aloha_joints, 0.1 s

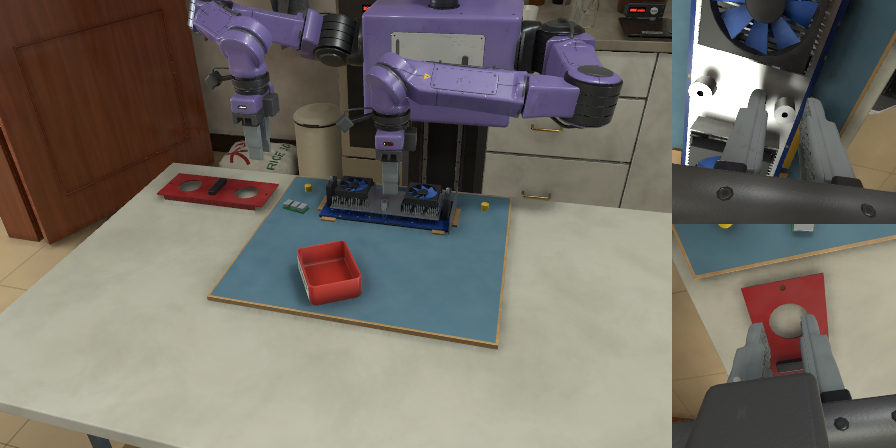R joints 135 68 56 116 -36 -111 -10, 437 -297 116, 0 -1 -100, 100 0 0, 27. L joints 90 15 95 101 -50 -117 -138, 409 -37 54, 0 0 -100, -99 -11 0, 28. Torso joints 634. Base. Camera 1385 177 610, -79 -27 -54, -29 95 -5
[1.575, 0.262, 1.658, 1.767, -0.868, -2.040, -2.414, 0.30, 2.353, 1.187, 0.980, 2.027, -0.635, -1.942, -0.178, 0.29, 0.634, 0.000, 0.000, 0.000]

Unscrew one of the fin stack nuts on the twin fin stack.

[1.568, 0.263, 1.655, 1.768, -0.878, -2.035, -2.425, 0.00, 2.356, 1.185, 0.981, 2.024, -0.630, -1.946, -0.177, 0.29, 0.633, 0.000, 0.000, 0.000]
